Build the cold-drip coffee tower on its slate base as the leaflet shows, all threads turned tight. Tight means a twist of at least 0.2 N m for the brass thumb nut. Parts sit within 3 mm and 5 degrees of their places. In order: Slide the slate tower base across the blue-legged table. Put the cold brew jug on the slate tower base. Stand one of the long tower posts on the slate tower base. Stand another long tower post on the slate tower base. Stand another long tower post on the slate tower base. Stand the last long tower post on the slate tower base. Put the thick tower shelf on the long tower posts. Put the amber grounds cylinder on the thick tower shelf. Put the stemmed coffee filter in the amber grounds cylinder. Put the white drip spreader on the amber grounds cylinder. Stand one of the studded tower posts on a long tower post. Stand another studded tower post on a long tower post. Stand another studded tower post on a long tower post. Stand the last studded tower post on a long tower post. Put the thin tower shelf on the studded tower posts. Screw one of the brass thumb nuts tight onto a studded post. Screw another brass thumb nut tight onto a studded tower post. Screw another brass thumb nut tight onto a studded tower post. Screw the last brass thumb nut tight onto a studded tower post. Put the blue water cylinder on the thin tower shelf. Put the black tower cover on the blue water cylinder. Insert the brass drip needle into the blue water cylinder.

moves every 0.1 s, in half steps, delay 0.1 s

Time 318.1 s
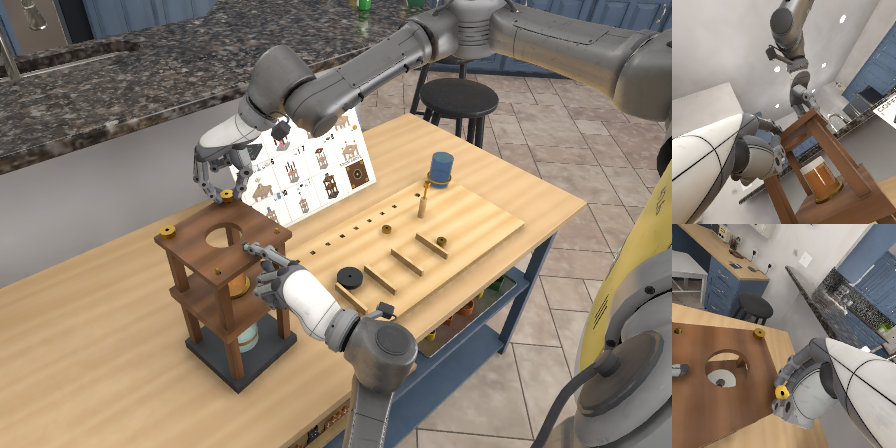C541 R453628418500600500400500492015t516534633i525566635m507565635r488547560e559564457 L472646380425549544543587476000t527415602i531382631m505456570r489460563e503647266

Rt497517494
Rt497519494 Li499517505
R500500498500522500500t498522492i498490497m499489495
R500500498500564498500t498523492
R500498498500594500500t498523492e461522469
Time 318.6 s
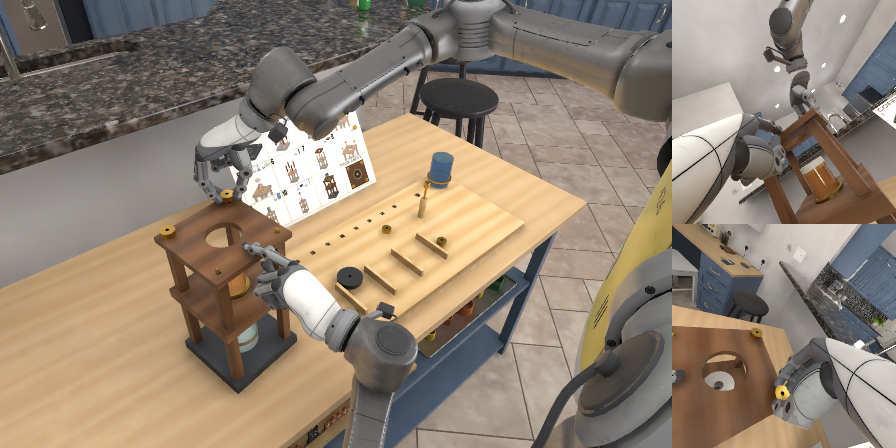C541 R453628418501600499401501512014t516535633i525565635m506565634r488547560e557566456 L472646380425549544543587476000t527415602i531381631m505456570r489460563e503647266

R500498498502604500500t497522492
R500498496502606500500t497521492e438512442
R502498496502606500500t497519493i499491497m500490496
R502500496502606498500t498510497i499496499m500495498 L500508500
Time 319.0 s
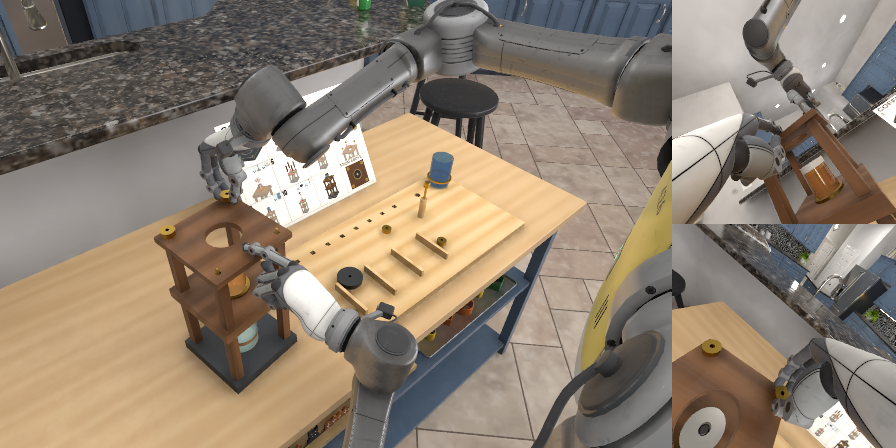C541 R453628418499600499444501583014t516535633i526566635m506565635r488547560e547569446 L472646380425549544543587476000t527415602i531381631m505456570r489460563e503647266

R502500496502606498500t500500501i499500500m500499500e427518410
R502502496502584498500t500499500i499501500m500501500
R500502496504544498500i500501500 Li498518505
R502502500502488498500t500500499m500500499
